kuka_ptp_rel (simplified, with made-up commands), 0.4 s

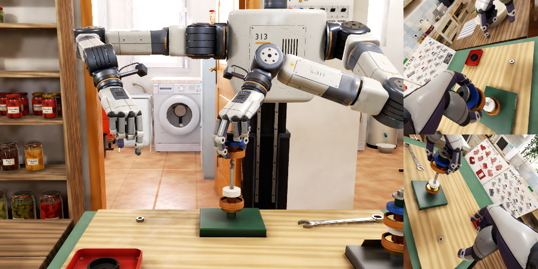R joints 92 93 -101 118 98 -46 -20, 437 -373 204, 0 0 -100, 77 63 0, 47, tips 15 5 125, 15 90 126, 6 43 74, -10 40 66, -22 39 60. L joints 63 8 -75 110 39 -85 50, 439 -133 199, 0 0 -100, -76 66 0, 51, tips 15 -13 124, 24 -79 126, 6 -79 126, -10 -43 56, -22 -42 51. Torso joints 729. Base. Camera 1378 -158 423, -98 -5 -20, -5 100 0

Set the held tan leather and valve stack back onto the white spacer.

R: GRIP(71.6)
R: SET_thumb({thumb_x -0.1, thumb_y -9.1, thumb_z -1.4})
R: SET_index({index_x -0.1, index_y 7.9, index_z -1.4})
L: GRIP(36.5)
